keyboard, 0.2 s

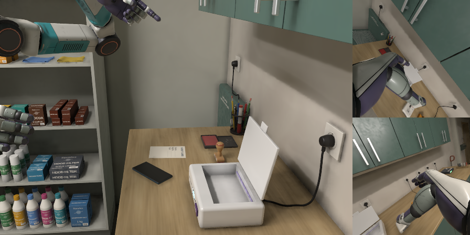R -255 190 486, 84 39 39, 51 -27 -82, 93, tips 15 -10 122, 21 103 119, 4 105 123, -13 105 119, -28 101 98. L -80 30 861, 68 37 -63, -51 -39 -77, 65, tips 15 10 122, 16 -103 119, 7 -36 87, -9 -32 81, -19 -33 74. Camera 592, 0 35 94, 100 0 0

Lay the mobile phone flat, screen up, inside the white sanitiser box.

L> d11 f16 w11 i3 j1 x7 thumb 0 -5 0 index -1 4 1 ring -1 0 -1
